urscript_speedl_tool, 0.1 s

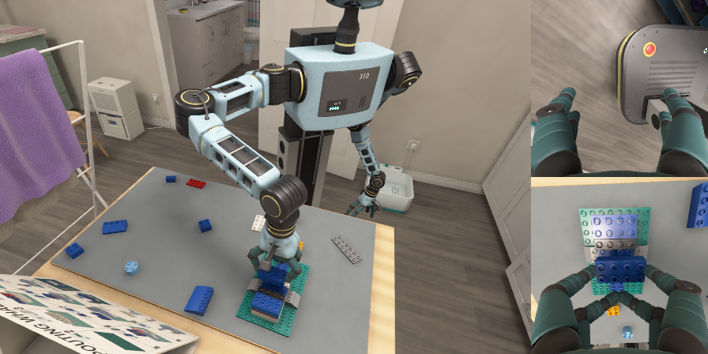R 40 577 392, -1 100 1, -93 -1 36, 56, tips 19 -35 130, 19 38 131, -19 5 124, -19 -6 124. L 499 1030 1006, -17 98 -6, -92 -17 -35, 112, tips 19 66 131, 19 -66 131, -19 -66 131, -19 66 131. Base. Camera 1499, 2 62 78, 100 -3 0

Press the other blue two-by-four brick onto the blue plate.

speedl(in_tool([0.004, -0.002, 0.046, 0.00, 0.00, 0.00]), a=5) # right
rq_move(161) # right
set_thumb([0.000, 0.000, 0.000]) # right
set_index([0.000, 0.000, 0.000]) # right
set_middle([0.000, 0.000, 0.000]) # right
set_ring([0.000, 0.000, 0.000]) # right
speedl(in_tool([0.000, 0.000, 0.000, 0.00, 0.00, 0.00]), a=5) # left
rq_move(0) # left
set_thumb([0.000, 0.000, 0.000]) # left
set_index([0.000, 0.000, 0.000]) # left
set_middle([0.000, 0.000, 0.000]) # left
set_ring([0.000, 0.000, 0.000]) # left
set_base([0.000, 0.000, 0.00])
